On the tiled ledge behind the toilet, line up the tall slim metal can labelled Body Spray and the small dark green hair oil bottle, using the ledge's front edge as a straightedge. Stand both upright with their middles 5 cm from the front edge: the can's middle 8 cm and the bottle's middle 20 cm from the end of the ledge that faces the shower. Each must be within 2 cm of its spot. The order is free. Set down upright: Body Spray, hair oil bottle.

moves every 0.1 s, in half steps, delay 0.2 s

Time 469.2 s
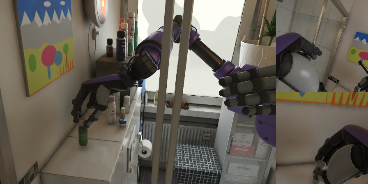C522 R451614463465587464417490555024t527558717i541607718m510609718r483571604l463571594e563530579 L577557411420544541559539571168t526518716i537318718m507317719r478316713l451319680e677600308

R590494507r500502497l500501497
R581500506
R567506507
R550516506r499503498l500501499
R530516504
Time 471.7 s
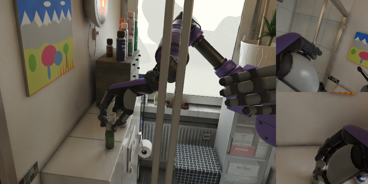C522 R477620464468589467418491556024t527558717i541607718m510609718r482575598l461573589e569526583 L577557411420544541558539571168t526518716i537318718m507317719r478316713l451319680e677600308

Rt501519494i499491497m500490496
R503496503t500506498i500497499m500497499
Rt500499500i500501500m500501500l500500501
Rt500498500i500502500m500502500l500500501
R503494503t500497500i500504500m500503500l501500500
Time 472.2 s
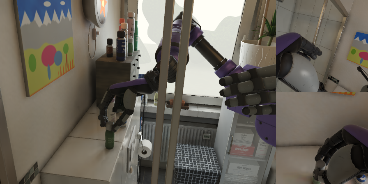C522 R477620464468589467418491556026t526557717i542607718m510609718r482575598l461573589e569526583 L577557411420544541558539571168t526518716i537318718m507317719r478316713l451319680e677600308

R503490503t500497500i500504500m500504500l501500500
R503478503t500486500i500513500m500513500r500497507l502497506
R503464503t500487501i500512501r500498506l501498505
R504450514m500508501r500497511l502497509
R505444526t500496501r501499507l500499504
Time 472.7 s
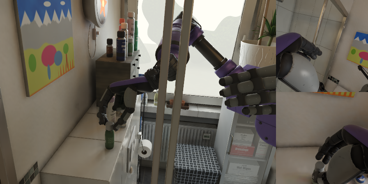C522 R477617464468589467418491556046t526547717i542618719m510619718r482573602l461571592e569525584 L577557411420544541558539571168t526518716i537318718m507317719r478316713l451319680e677600308

R506448554504496499500i500501500r500501506
R505458576511492499500m501500500r500500504l501500503
R505466587517486499500r499500504l501500503
R503472584524480496500r500499503l501500503
R501476577528478496500r500499502l501500503
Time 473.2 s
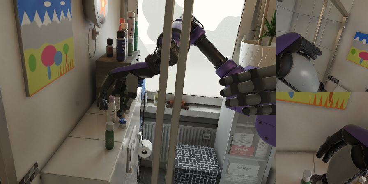C522 R478604476470590470415489551058t526540718i542624719m511624719r483572612l462569599e575526595 L577557411420544542559539571168t526518716i537318718m507317719r478316713l451319680e677600308

R501478571530480496500r500499502
R500480566530480498500r500499502l501499502
R500484565530480498500r500499501l501499502
R501484563530480498500
R501486563528480497500
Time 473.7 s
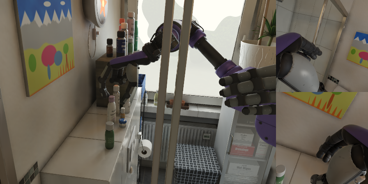C522 R478599496477597487406482528058t526540718i542624719m511624719r482571616l463569603e581533611 L577557411420544542559539571168t526518716i537318718m507317719r478316713l451319680e677600308

R500484560528478497500
R500486560528478497500
R500486560528480497500
R501486561528480497500
R503486563528478497500
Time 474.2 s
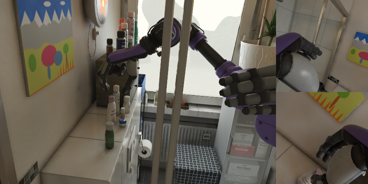C522 R478596513481598507402481501058t526540718i542624719m511624719r483570616l463568604e585538619 L577557411420544542559539571168t526518716i537318718m507317719r478316713l451319680e677600308

R502488567528480497500
R501488571528480497500
R503488571526482497500
R503488570523484498500
R504490566519486499500
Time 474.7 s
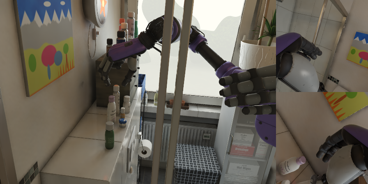C522 R477594530479594527404486476058t526540718i542624719m511624719r483570616l463568604e589544627 L577557411420544541559539571168t526518716i537318718m507317719r478316713l451319680e677600308

R504496559515492498500
R505500549509498498500
R504502530
R504498514504502499500
hold
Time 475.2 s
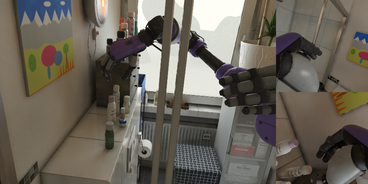C522 R477593545476591535407490464058t526540718i542624719m511624719r483570616l463568604e592554635 L577557411420544541559539571168t526518716i537318718m507317719r478316713l451319680e677600308

hold
hold
R503500505
R503510505t500503500m500499500
R505528504t501510498i499496499m499496499r500500497l500500498
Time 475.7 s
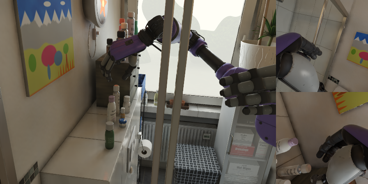C522 R477592545477590537407491465058t526540718i542624719m511624719r483570616l463568604e592553635 L577557411420544541558539571168t526518716i537318718m507317719r478316713l451319680e677600308

R505548504t500504500i500497500m500496500r500500499l501500500
R505558505500502500500t501507499i500497500m500497499r500500499l500500499
R504554507t501515497i499493499m500493498r500501496l500501497
R504540507t500501500i500499500m500499500r500500501l500500501
R507524506t499494501
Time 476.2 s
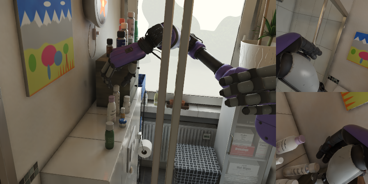C522 R477603545477590537407490465046t527548717i542620719m511620719r483570615l463568603e591558636 L577557411420544541559539571168t526518716i537318718m507317719r478316713l451319680e677600308

Rt499489502i501502501
hold
hold
hold
hold
